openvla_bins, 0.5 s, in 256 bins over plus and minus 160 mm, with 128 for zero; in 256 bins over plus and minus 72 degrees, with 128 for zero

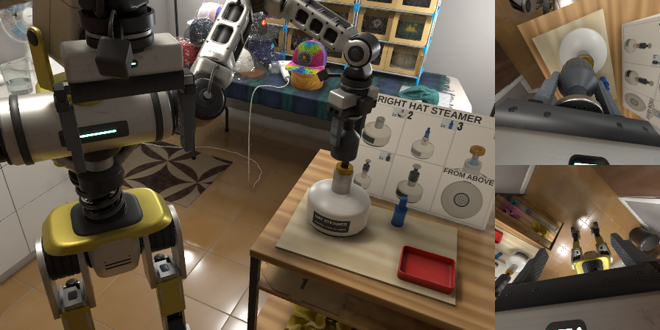R -128 -19 472, -3 84 54, -91 20 -37, 110. L 234 -66 984, -3 84 54, 83 -28 48, 61. Base. Camera 735, 3 -84 -54

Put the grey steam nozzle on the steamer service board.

128 128 128 128 128 128 255 86 186 116 127 158 147 118 128 128 128
